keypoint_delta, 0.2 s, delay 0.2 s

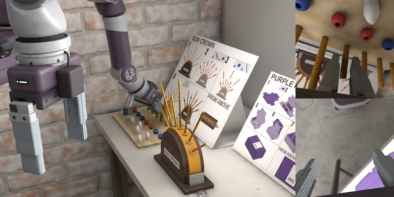R -138 243 503, 0 100 0, 38 0 92, 94. L 15 506 1284, 48 77 42, -66 0 75, 21. Base. Camera 1317, -2 34 94, 100 5 0

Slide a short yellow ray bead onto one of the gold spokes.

R500500500 L500501500511499491492499512 B500500500
